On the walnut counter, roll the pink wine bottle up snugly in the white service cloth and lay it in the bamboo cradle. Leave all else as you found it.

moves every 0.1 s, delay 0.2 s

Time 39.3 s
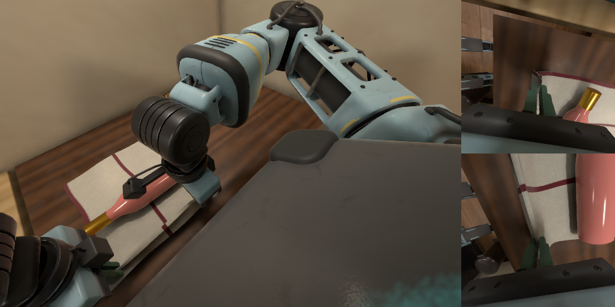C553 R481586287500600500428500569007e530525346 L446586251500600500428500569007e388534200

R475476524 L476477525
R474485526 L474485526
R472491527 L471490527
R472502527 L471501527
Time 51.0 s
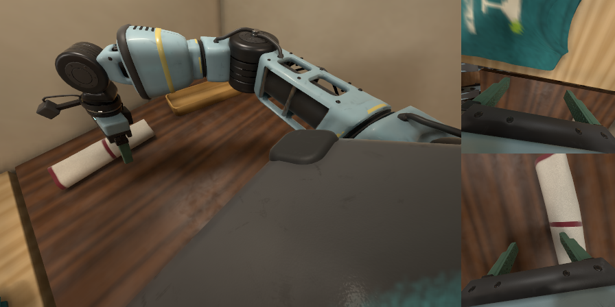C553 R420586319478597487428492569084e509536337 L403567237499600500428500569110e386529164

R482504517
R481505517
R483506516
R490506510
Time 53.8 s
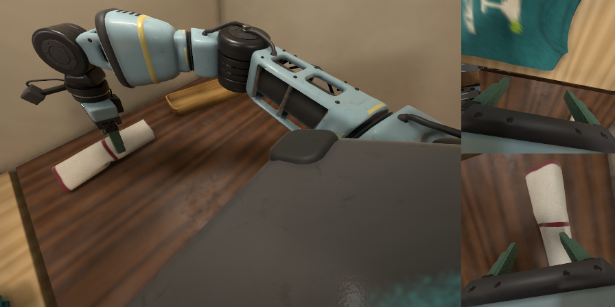C553 R421582319483597484428498569084e507534336 L403568237500600500428500569110e386529164

R494513506
R487504513
R484504516
R483504516
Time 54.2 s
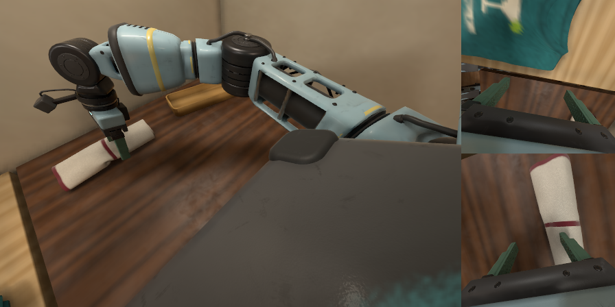C553 R419585321482597483428499569084e505537335 L403567237499600500428500569110e386529164

R483504516
R484504514
R491504509
R497503503
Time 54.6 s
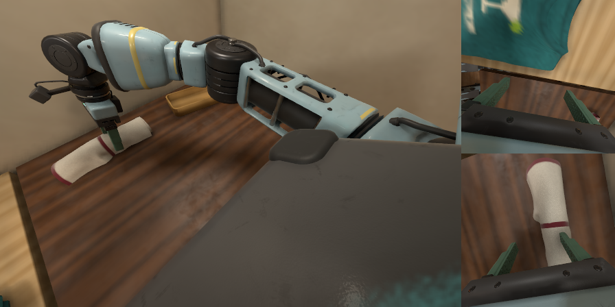C553 R411585328483597483428499569085e497537328 L403567237499600500428500569110e386529164

R500496500
R501490499e498491499
R501488499
R501489498
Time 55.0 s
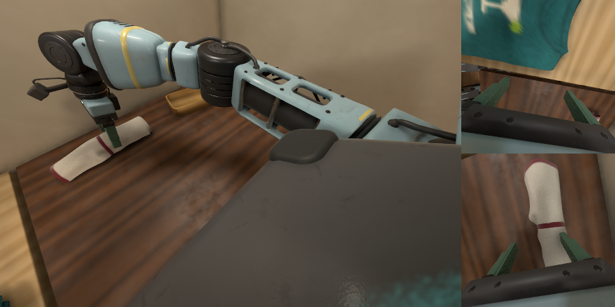C553 R411583328483597482428500569084e496535327 L403567237500600500428500569110e386529163

R501488500502500500500
R499488503504500500500
R495493510508500501500
R491498515511500502500
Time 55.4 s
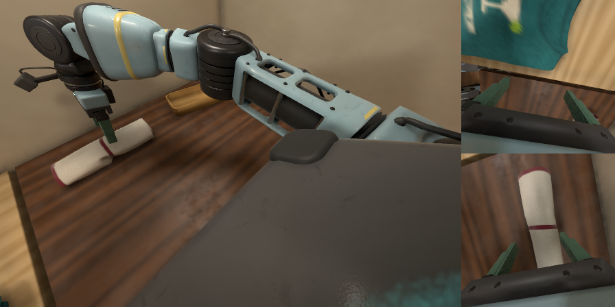C553 R411578329483597485428498569084e497532327 L403567237499600500428500569110e386529164

R491501514509500501500
R494501510506501501500
R497501505504501501500
hold
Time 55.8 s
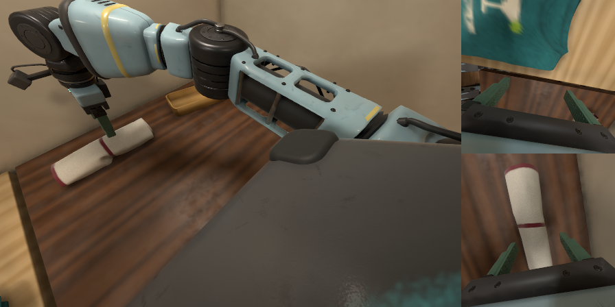C553 R408577334481598498428488569084e494530324 L403567237500600500428500569110e386529164

hold
R502501497500500497500
R503504493500501495500
R503510491500502494500
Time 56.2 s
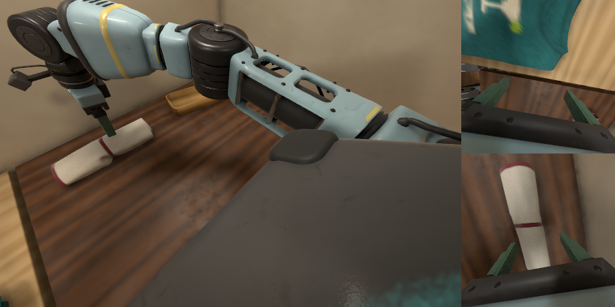C553 R408578334482598500428487569084e494530324 L403567237499600500428500569110e386529163

R503516493500502494500
R500521496500501496500
R498525498
R498526499
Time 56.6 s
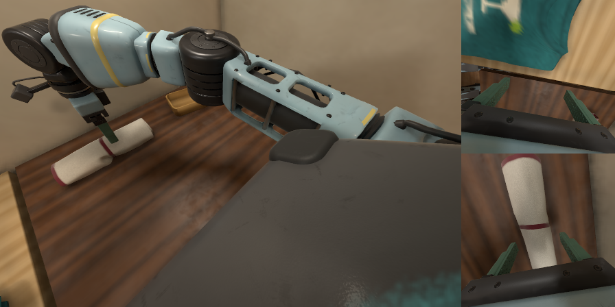C553 R409584331490600500429493570084e491533321 L403567237499600500428500569110e386529164

R498525500
R498519500
R499512500e498503499
R499506500
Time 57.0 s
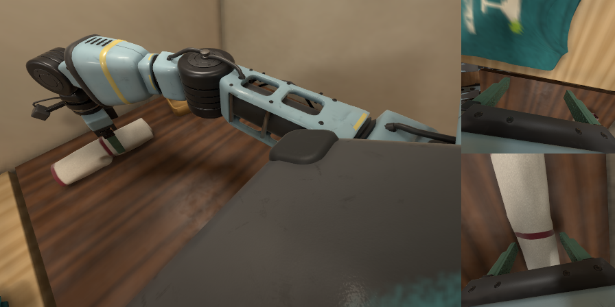C553 R408594331490600500429493570084e490539320 L403567237500600500428500569110e386529163

hold
R500500500
R500500500500500500460
R500500500500500500460
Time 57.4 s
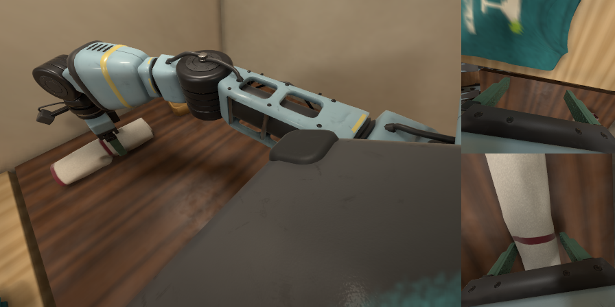C553 R408596331490600500429493570084e489539319 L403567237499600500428500569110e386529164

R500500500500500500460
R500500500500500500460
R501500500500500500490
R501500500500500500490
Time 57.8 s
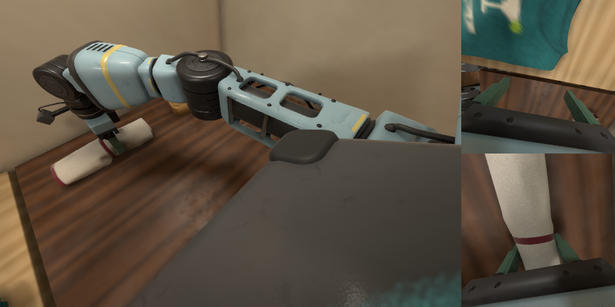C553 R408596331490600500429493570062e489539319 L403567237500600500428500569110e386529164

R500500500499500500490
hold
hold
R500495500
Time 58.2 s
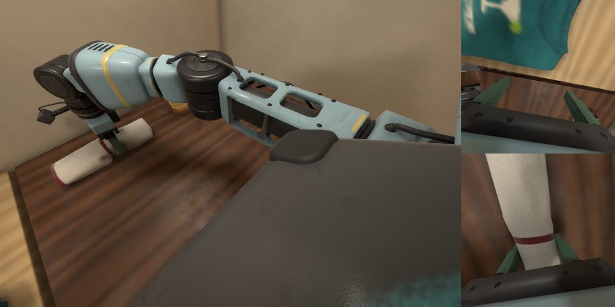C553 R408596331490599499429493570062e490539320 L403567237500600500428500569110e386529164

R501488501
R504477504501501500500
R509468509
R516465518501502501500
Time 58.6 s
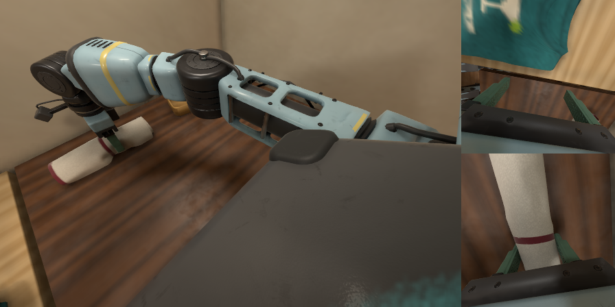C553 R409591332490600500430493571062e490537320 L403567237500600500428500569110e387529163

R523468526500503501500
R530478532500503500500e529486525
R533488535501503501500e531490527
R535494538501503501500e533495526
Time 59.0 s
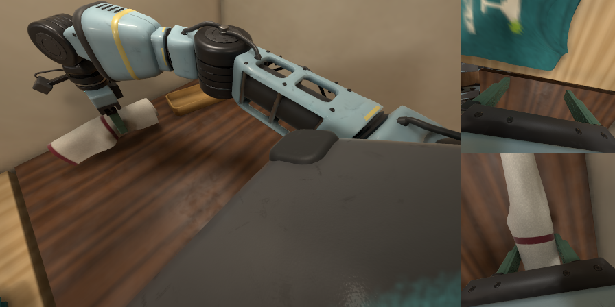C553 R418580342490599501432492573062e500530329 L403567237500600500428500569110e386529163

R535497538501503500500e533500522
R535498538501503500500e532502519
R536497538501503500500e531501517
R536495538501503501500e530496515
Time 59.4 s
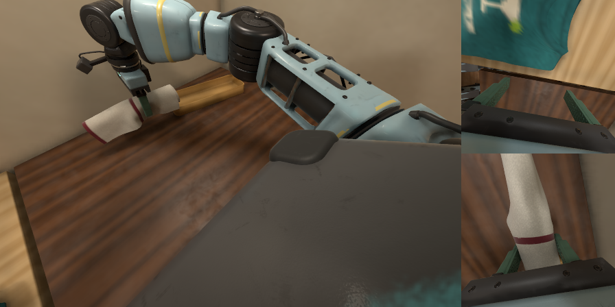C553 R434578359489599503436491576062e515529340 L404566236500600500428500569110e387529163

R536498538501504501500e530499512
R535498538501504501500e528500510
R536499538501503500500e526501508
R536499538501503500500e521501507
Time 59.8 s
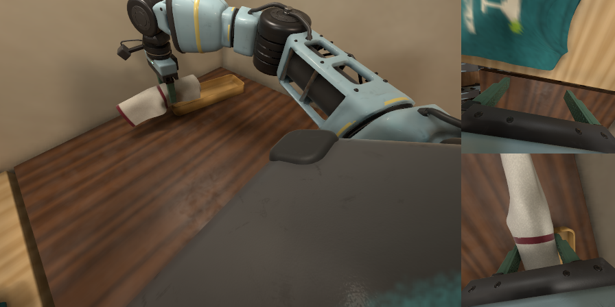C553 R449579377488599505440489579062e527530346 L403567237500600500428500569110e386529163

R536497538501503500500e520503505
R535496538501503501500e518501504
R535499537501503501500e516501503
R531501534501503501500e510501502
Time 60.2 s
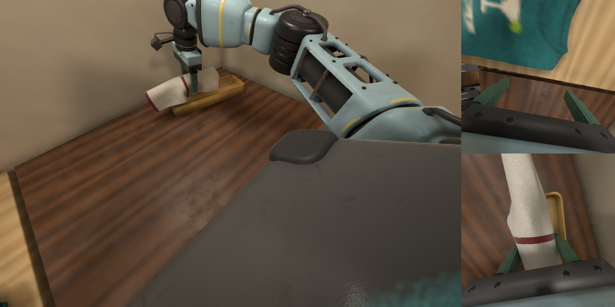C553 R465579394487599506444488582062e536531348 L403567237500600500428500569110e386529163

R526504529501502500500e504504501
R518510522e500506500
R512514514501501500500e499507500
R506510508e500505501
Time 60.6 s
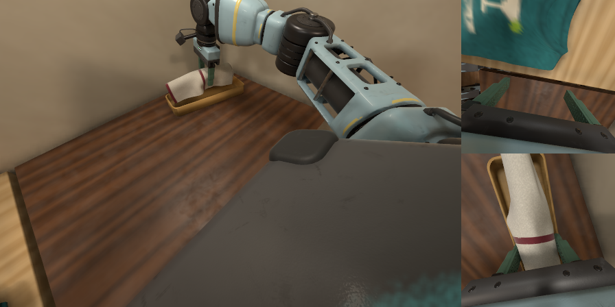C553 R476581407487599507446487583062e539532349 L404566236500600500428500569110e386529163

R503506505e498504501
R502505501e498502501
hold
hold
